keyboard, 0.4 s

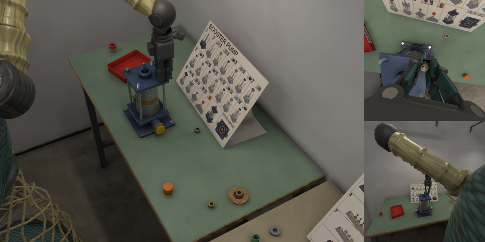R -61 870 1085, -1 100 0, 34 0 -94, 18. Base. Camera 1112, 0 71 70, 100 0 0

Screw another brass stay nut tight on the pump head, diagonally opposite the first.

> q15 z15
